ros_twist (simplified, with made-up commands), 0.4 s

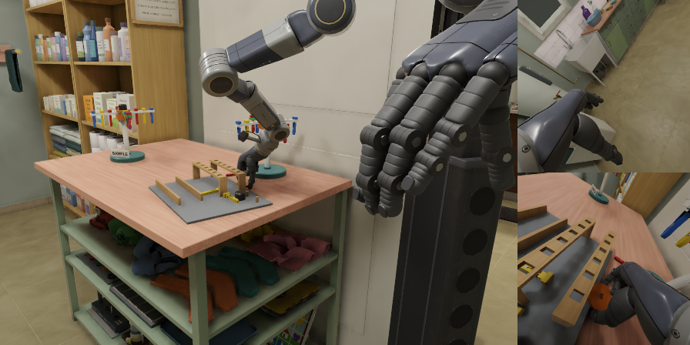R 199 -571 816, 17 5 -99, 30 -95 1, 33, tips 15 13 125, 15 78 126, 6 44 74, -10 40 66, -21 39 60. L 284 405 1129, 0 0 -100, -100 0 0, 96, tips 15 12 123, 21 -106 124, 4 -106 125, -13 -107 122, -28 -104 102. Base. Camera 486 626 1215, -26 -92 -28, -96 27 0

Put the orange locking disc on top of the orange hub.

right_twist: {linear: {x: 0.001, y: 0.001, z: 0.031}, angular: {x: 0.00, y: 0.00, z: 0.00}}
right_gripper: {position: 0.018}
right_thumb: {thumb_x: 0.001, thumb_y: 0.010, thumb_z: -0.001}
right_index: {index_x: 0.001, index_y: -0.017, index_z: -0.002}
right_middle: {middle_x: -0.001, middle_y: 0.000, middle_z: -0.008}
right_ring: {ring_x: 0.000, ring_y: 0.001, ring_z: -0.007}
right_little: {little_x: 0.001, little_y: 0.000, little_z: -0.008}
left_twist: {linear: {x: 0.000, y: 0.000, z: 0.000}, angular: {x: 0.00, y: 0.00, z: 0.00}}
left_gripper: {position: 0.096}
left_thumb: {thumb_x: 0.000, thumb_y: 0.000, thumb_z: 0.000}
left_index: {index_x: 0.000, index_y: 0.000, index_z: 0.000}
left_middle: {middle_x: 0.000, middle_y: 0.000, middle_z: 0.000}
left_ring: {ring_x: 0.000, ring_y: 0.000, ring_z: 0.000}
left_little: {little_x: 0.000, little_y: 0.000, little_z: 0.000}
cmd_vel: {linear: {x: 0.000, y: 0.000}, angular: {z: 0.000}}
